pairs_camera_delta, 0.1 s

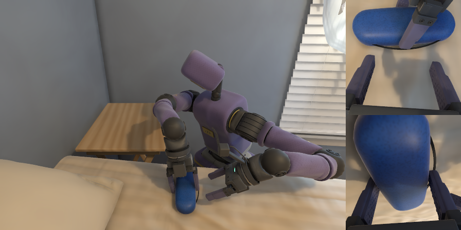R 35 209 589, 18 97 18, 98 -16 -14, 60. L 109 197 566, -77 47 44, 23 -43 87, 68. Camera 1172, 0 -89 -45

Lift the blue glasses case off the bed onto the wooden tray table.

R: position x=-1 y=-3 z=-1 rotation rx=-0.1 ry=+0.0 rz=-0.1 grip=-9 | L: position x=+0 y=+0 z=+0
